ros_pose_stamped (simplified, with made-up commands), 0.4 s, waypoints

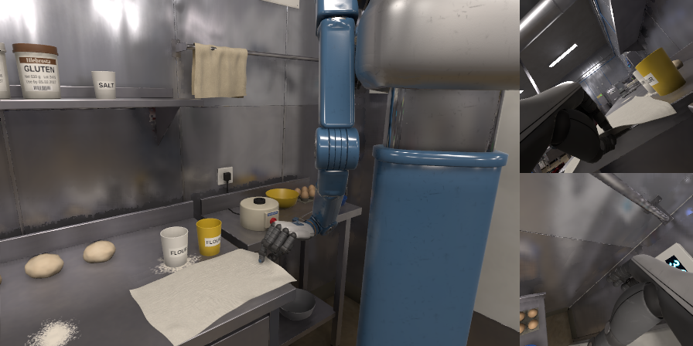R 781 106 1455, 0 0 -100, 100 0 0, 136, tips 21 -15 175, 30 148 177, 6 149 178, -18 150 173, -40 147 146. L 22 437 898, -51 51 -69, 50 -48 -72, 0, tips 22 -55 175, 24 -76 176, 9 -62 104, -14 -57 93, -30 -56 83. Camera -953 330 1446, 96 13 -24, 13 -99 1
right_pose: {position: {x: 0.7813, y: 0.1060, z: 1.4551}, orientation: {x: -0.707, y: -0.707, z: 0.001, w: 0.000}}
right_gripper: {position: 0.1363}
right_thumb: {thumb_x: 0.0212, thumb_y: -0.0155, thumb_z: 0.1753}
right_index: {index_x: 0.0299, index_y: 0.1484, index_z: 0.1770}
right_middle: {middle_x: 0.0056, middle_y: 0.1492, middle_z: 0.1779}
right_ring: {ring_x: -0.0178, ring_y: 0.1497, ring_z: 0.1727}
right_little: {little_x: -0.0399, little_y: 0.1470, little_z: 0.1459}
left_pose: {position: {x: 0.0221, y: 0.4369, z: 0.8981}, orientation: {x: -0.847, y: -0.359, z: 0.146, w: 0.364}}
left_gripper: {position: 0.0000}
left_thumb: {thumb_x: 0.0221, thumb_y: -0.0549, thumb_z: 0.1748}
left_index: {index_x: 0.0235, index_y: -0.0762, index_z: 0.1762}
left_middle: {middle_x: 0.0091, middle_y: -0.0620, middle_z: 0.1037}
left_ring: {ring_x: -0.0140, ring_y: -0.0569, ring_z: 0.0925}
left_little: {little_x: -0.0303, little_y: -0.0556, little_z: 0.0833}

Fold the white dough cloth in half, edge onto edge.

right_pose: {position: {x: 0.7816, y: 0.1059, z: 1.4551}, orientation: {x: -0.707, y: -0.707, z: 0.001, w: 0.000}}
left_pose: {position: {x: 0.0239, y: 0.4342, z: 0.8975}, orientation: {x: -0.847, y: -0.359, z: 0.146, w: 0.364}}
left_thumb: {thumb_x: 0.0243, thumb_y: -0.0731, thumb_z: 0.1689}
left_index: {index_x: 0.0269, index_y: -0.0587, index_z: 0.1695}
left_middle: {middle_x: 0.0091, middle_y: -0.0619, middle_z: 0.0993}
left_ring: {ring_x: -0.0139, ring_y: -0.0577, ring_z: 0.0881}
left_little: {little_x: -0.0300, little_y: -0.0565, little_z: 0.0799}
